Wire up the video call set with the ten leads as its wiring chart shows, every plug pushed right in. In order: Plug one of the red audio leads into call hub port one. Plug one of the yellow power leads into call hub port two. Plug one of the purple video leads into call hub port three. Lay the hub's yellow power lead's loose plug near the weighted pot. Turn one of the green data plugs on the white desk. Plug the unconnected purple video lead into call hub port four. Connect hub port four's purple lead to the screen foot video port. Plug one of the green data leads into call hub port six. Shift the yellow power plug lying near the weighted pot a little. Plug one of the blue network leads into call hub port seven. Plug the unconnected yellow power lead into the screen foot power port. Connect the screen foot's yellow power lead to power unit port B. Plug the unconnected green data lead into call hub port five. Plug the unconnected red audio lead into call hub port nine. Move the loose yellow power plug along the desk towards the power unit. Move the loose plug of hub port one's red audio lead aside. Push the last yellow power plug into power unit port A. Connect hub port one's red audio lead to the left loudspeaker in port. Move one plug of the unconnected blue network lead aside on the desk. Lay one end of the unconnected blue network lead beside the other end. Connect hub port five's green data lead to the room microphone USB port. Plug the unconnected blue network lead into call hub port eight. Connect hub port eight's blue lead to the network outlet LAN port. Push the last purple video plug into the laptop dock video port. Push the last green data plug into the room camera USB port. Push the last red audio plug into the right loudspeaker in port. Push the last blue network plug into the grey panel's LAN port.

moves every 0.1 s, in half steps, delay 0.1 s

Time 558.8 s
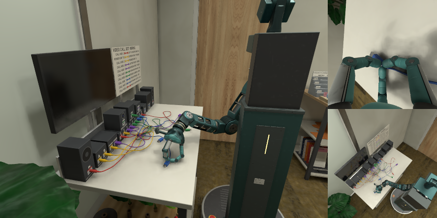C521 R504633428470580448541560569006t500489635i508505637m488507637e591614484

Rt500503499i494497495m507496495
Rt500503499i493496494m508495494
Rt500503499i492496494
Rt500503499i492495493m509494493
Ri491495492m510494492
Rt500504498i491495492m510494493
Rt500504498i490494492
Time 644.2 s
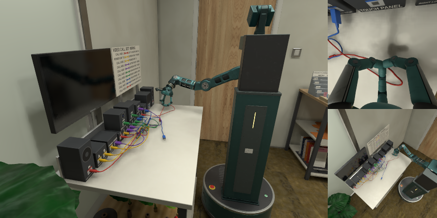C521 R499627602476594475564535569000t500496637i507504637m493504637e582582597

hold
hold
hold
R505498507500502500500
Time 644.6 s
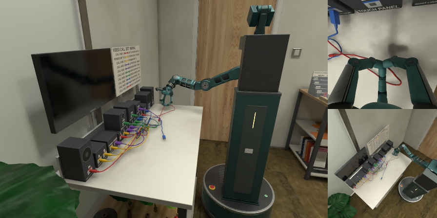C521 R500627603476594475564535568000t500496637i507504637m493504637e582582598

R509494518500506500500
R515490532500510500500
R522486545500514500500
R527486552500516500500
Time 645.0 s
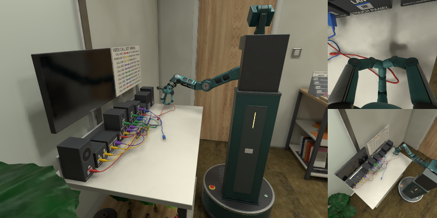C521 R502625608475594476568535565000t500496637i507504637m493504637e584583599

R526484554500516500500
R527486552501518498500
R530486547501520498500
R537490533500524500500
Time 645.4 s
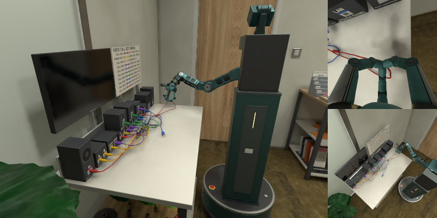C521 R508622620472594480576534555000t500496637i507504637m493504637e589587603

R547494517500528500500
R555496503500532500500
R557498493500534500500
R558502487498536499500
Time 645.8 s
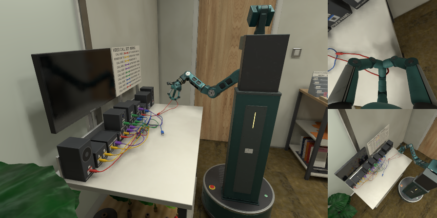C521 R518621623468594487586535536000t500496637i507504637m493504637e598598601

R558502487498534499500
R553504480501528498500
R547510470501522498500
R541514458500514500500
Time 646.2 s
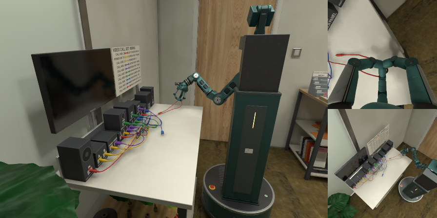C521 R531621619466594494593535515000t500496637i507504637m493504637e608609592

R538516452500508500500
R536518451501508498500
R534518450499508497500
R533516452498508499500
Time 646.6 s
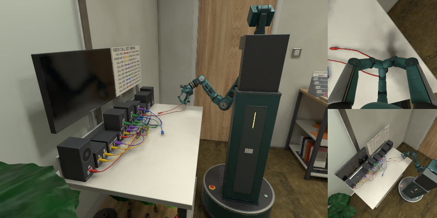C521 R539625609466594498594534507000t500496637i507504637m493504637e617617583

R532514456500506500500
R524512467500504500500
R515508479
R507504490498502499500
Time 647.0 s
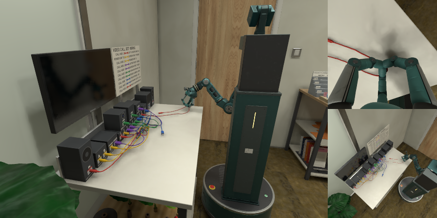C521 R545628601465594499594535503000t500496637i507504637m493504637e625621575

hold
hold
hold
R500506500t500518483i476486475m524486475
R501512498t500520479i473484469m527484469
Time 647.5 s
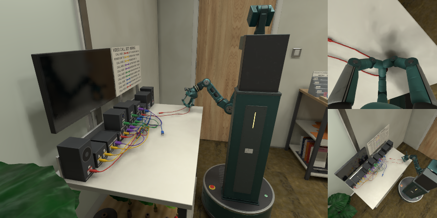C521 R545628600466594498594534502000t500496637i507504637m493504637e626622575

R502520496t500521479m528484468
R502526496
R504524497i472484469
R501516498t500520479i473484469
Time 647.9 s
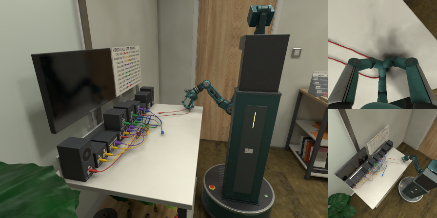C521 R546632599466594498594534502000t500496637i507504637m493504637e628622573

R501508498t500513485i480488478m521488478
Rt500498494i495497492m505497492
Rt500487500i508504499m492504499
Rt500485501i510506501m490505500
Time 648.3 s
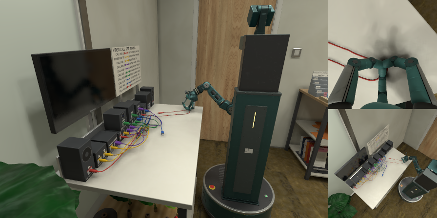C521 R546634599466594498594534502000t500495636i507504636m492504636e629623572

Ri511506503m490506502
Rt500496500i505503501m495503501
Rm497502501
Ri499499500
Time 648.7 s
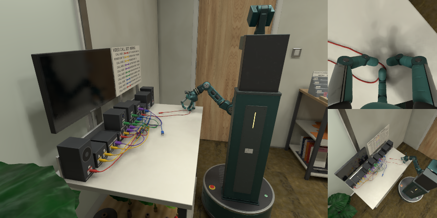C521 R546634599466594498594534502022t500481636i517510637m484509636e629623572

hold
hold
Rm499501501
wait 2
R500494500
R500484500m499500502
R500466500m500500501
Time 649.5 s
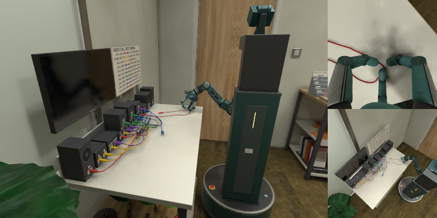C521 R546633599466594498594534502022t500481636i516509637m483510637e629623572

R500452500m501499500
R490444497501498503500
R479446494501496503500m501499499
R454458485499490506500
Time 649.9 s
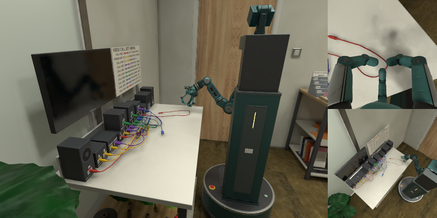C521 R544623598464593498593536503022t500481636i516509637m483510637e624621575

R429472477496486512500
R412488471496484516500
R402500468498482517500
R402512468497482519500
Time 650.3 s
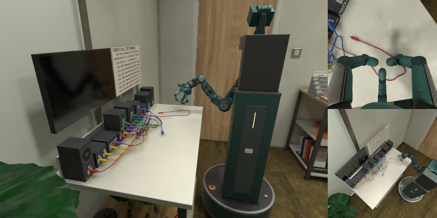C521 R528618593457590493589544512021t500481636i516509637m484510637e615617578

R405520470497482519500
R411528472496482516500
R421532475496486516500
R442528482498490513500
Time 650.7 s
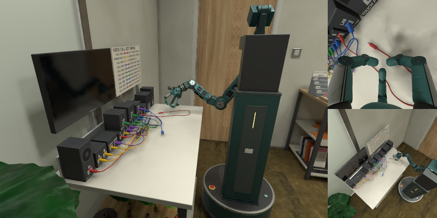C521 R507622586449584484581554523021t500481636i516509637m484510637e607613578

R465520489500494509500
R482510495
hold
hold
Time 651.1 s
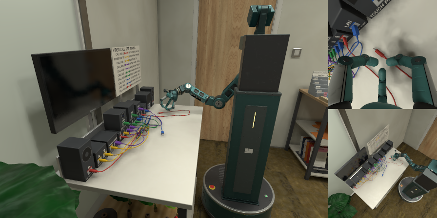C521 R500626584445582482577558526021t500481636i516509637m484510637e604611578

hold
R491508495499496502500
R481518493499494502500
R477526493500494500500
R479530494500494500500
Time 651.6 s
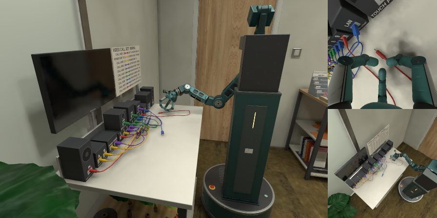C521 R498628583445581480576559527021t500481636i516509637m484510637e602611578

R487524498
R496516500t500502501i497499500m503498500
R500510500t500504501i496497500m505497500
Rt500505500i496497500
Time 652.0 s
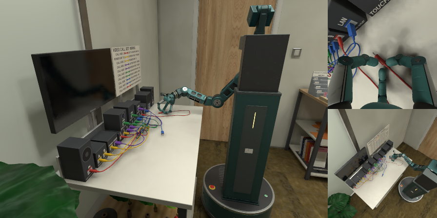C521 R495633583446581478576559529020t500481636i516509637m484509637e601609578

Rt500505500i496497500m505497500
Rt500504500i496497500m505497500
Rt500504500i496497500m505497500
Rt500505500i500500499m500500499
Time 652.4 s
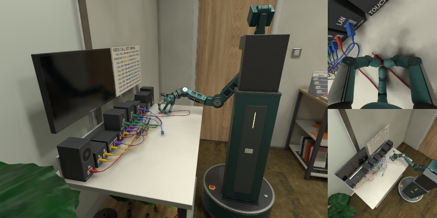C521 R495634583445581479576559529007t500488637i511506637m490506637e601610578

Rt500502498i496498496m504498496
Rt500505495i489494491m511494490
Rt500505495i488493490m512493490
Ri488493491
